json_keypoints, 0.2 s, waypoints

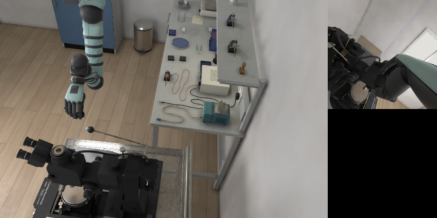R 463 46 513, 27 2 -96, 96 6 27, 32, tips 15 23 124, 23 70 126, 5 70 126, -12 64 122, -32 64 110. Base. Camera 1290 467 1548, -67 -3 -75, -12 99 6
{"arm": {"points": [430.3, 43.5, 628.5, 437.7, 44.0, 505.9, 488.0, 47.2, 520.2], "thumb": [14.5, 22.6, 124.2], "index": [22.5, 70.1, 125.6], "middle": [5.0, 69.9, 125.7], "ring": [-12.3, 63.7, 121.8], "little": [-31.7, 64.2, 109.7]}, "base": [0.0, 0.0, 0.000]}

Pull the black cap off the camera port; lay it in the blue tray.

{"arm": {"points": [423.3, 82.2, 600.7, 434.4, 84.8, 479.8, 470.2, 90.5, 489.0], "thumb": [18.0, 46.5, 117.2], "index": [21.6, 53.8, 121.4], "middle": [5.0, 62.0, 122.9], "ring": [-12.4, 63.6, 121.8], "little": [-32.0, 64.1, 109.7]}}
